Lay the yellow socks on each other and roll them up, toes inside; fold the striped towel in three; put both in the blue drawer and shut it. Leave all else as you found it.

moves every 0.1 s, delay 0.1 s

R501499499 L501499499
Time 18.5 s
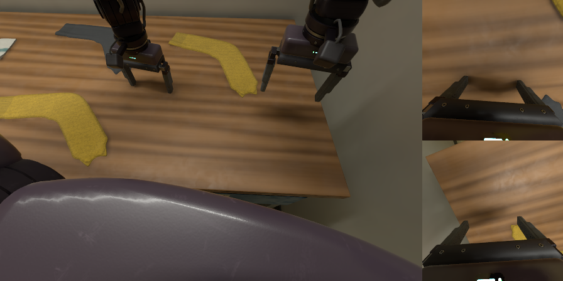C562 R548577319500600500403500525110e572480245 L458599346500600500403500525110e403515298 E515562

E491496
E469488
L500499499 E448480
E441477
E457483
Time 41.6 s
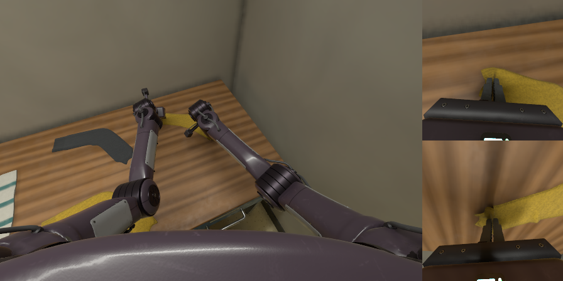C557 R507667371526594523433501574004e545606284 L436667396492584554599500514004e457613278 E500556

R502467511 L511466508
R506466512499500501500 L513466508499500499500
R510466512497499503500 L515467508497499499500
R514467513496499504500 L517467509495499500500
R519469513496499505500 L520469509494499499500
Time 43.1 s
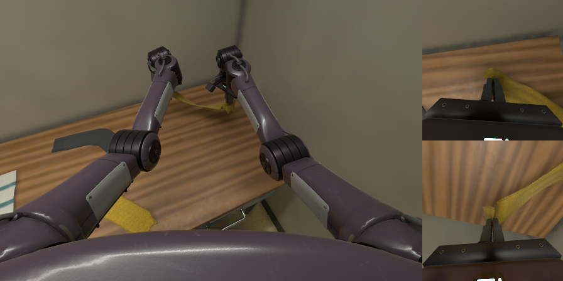C557 R523637388511599509430501571004e545593296 L456637408494592538598499518004e460589299 E500556

hold
hold
L499499496
R500499497
hold
hold
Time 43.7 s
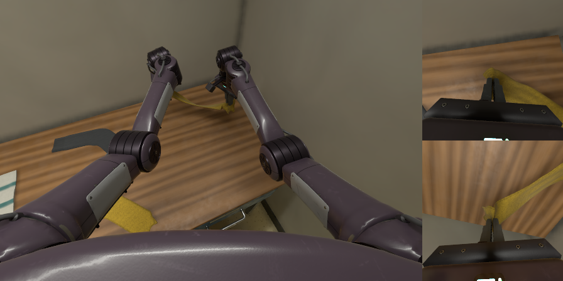C557 R523637388511599509430501571004e545593296 L456637407494592538598499518004e460589299 E500556

hold
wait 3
B495503504
B486507509
B476512515
B467516520
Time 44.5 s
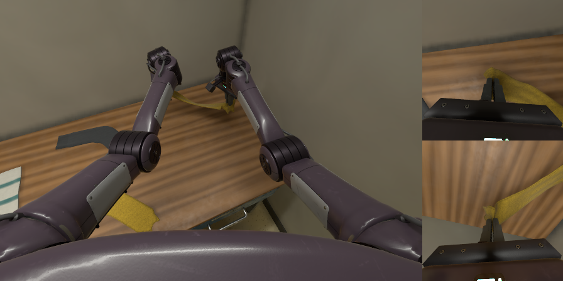C557 R522638387510599509430501571004e545593295 L456638407493593537598500518004e460589298 E500556

B459519525
L497498495 B453522529
B448525533
R500499499 B444526535
L499499498 B441527536
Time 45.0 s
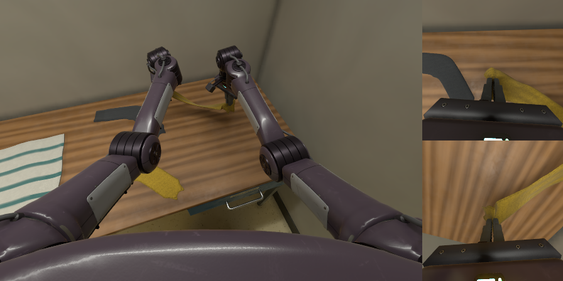C557 R523637387511599509430501571004e548593298 L456637407494592537598500518004e462590301 E500556

B440528537
B441527537
B443526536
B446525533
R503500500500500501500 B451523530
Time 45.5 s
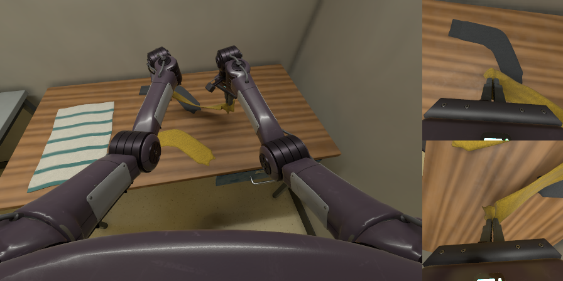C556 R523637388511599509430501571004e546593297 L456637408494592538598499518004e460589299 E500556

B458520526
B466517522
B474513517
B483508511
B492504505
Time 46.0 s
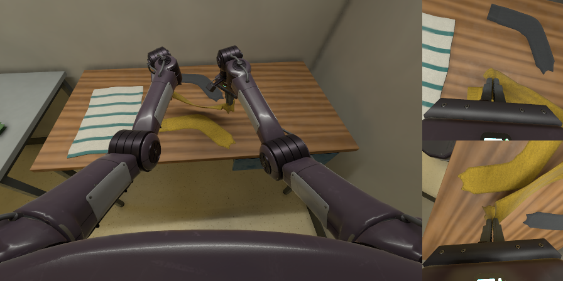C556 R523637389510599510430500571004e547592298 L457637408494592538598499518004e461589301 E500556

hold
hold
R500499498
hold
hold
